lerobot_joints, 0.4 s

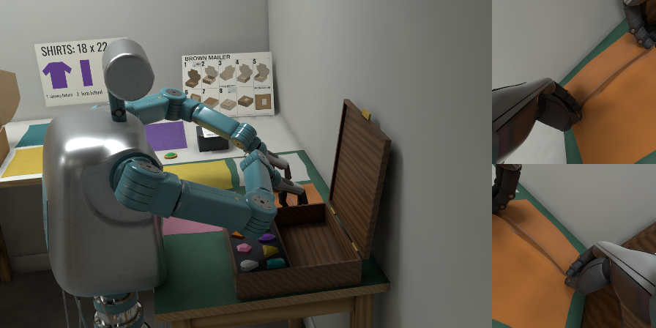R joints 70 6 -76 84 20 -91 82, 572 1 15, 7 -1 -100, 97 -22 7, 0, tips 16 41 123, 21 55 125, 4 56 124. L joints 92 42 -103 92 51 -46 57, 607 190 15, 3 0 -100, -98 22 -3, 0, tips 16 -43 121, 21 -56 124, 4 -54 123. Torso joints 269. Base. Camera -109 -1435 899, 32 86 -41, 93 -37 -5
{"right_j1.pos": 70.5, "right_j2.pos": 6.4, "right_j3.pos": -76.5, "right_j4.pos": 83.7, "right_j5.pos": 19.8, "right_j6.pos": -90.9, "right_j7.pos": 82.4, "right_grip.pos": 0, "right_thumb_x.pos": 15.9, "right_thumb_y.pos": 40.7, "right_thumb_z.pos": 122.8, "right_index_x.pos": 21.3, "right_index_y.pos": 54.9, "right_index_z.pos": 124.7, "right_middle_x.pos": 4.5, "right_middle_y.pos": 56.0, "right_middle_z.pos": 123.9, "left_j1.pos": 92.3, "left_j2.pos": 41.5, "left_j3.pos": -103.0, "left_j4.pos": 92.2, "left_j5.pos": 50.5, "left_j6.pos": -46.5, "left_j7.pos": 57.4, "left_grip.pos": 0, "left_thumb_x.pos": 16.2, "left_thumb_y.pos": -43.4, "left_thumb_z.pos": 121.0, "left_index_x.pos": 20.7, "left_index_y.pos": -55.9, "left_index_z.pos": 123.8, "left_middle_x.pos": 4.3, "left_middle_y.pos": -54.2, "left_middle_z.pos": 122.8, "t1.pos": 269.0, "forward.pos": 0.0, "left.pos": 0.0, "turn_left.pos": 0.0}

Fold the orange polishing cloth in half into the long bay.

{"right_j1.pos": 70.4, "right_j2.pos": 6.4, "right_j3.pos": -76.5, "right_j4.pos": 83.6, "right_j5.pos": 19.8, "right_j6.pos": -90.8, "right_j7.pos": 82.4, "right_grip.pos": 0, "right_thumb_x.pos": 16.9, "right_thumb_y.pos": 55.6, "right_thumb_z.pos": 116.7, "right_index_x.pos": 20.3, "right_index_y.pos": 44.2, "right_index_z.pos": 120.4, "right_middle_x.pos": 4.7, "right_middle_y.pos": 53.0, "right_middle_z.pos": 122.9, "left_j1.pos": 92.1, "left_j2.pos": 41.9, "left_j3.pos": -103.0, "left_j4.pos": 93.1, "left_j5.pos": 50.0, "left_j6.pos": -46.8, "left_j7.pos": 57.9, "left_grip.pos": 0, "left_thumb_x.pos": 17.3, "left_thumb_y.pos": -53.4, "left_thumb_z.pos": 117.3, "left_index_x.pos": 20.0, "left_index_y.pos": -45.8, "left_index_z.pos": 120.1, "left_middle_x.pos": 4.3, "left_middle_y.pos": -52.0, "left_middle_z.pos": 122.7, "t1.pos": 268.8, "forward.pos": -0.1, "left.pos": 0.1, "turn_left.pos": 0.0}
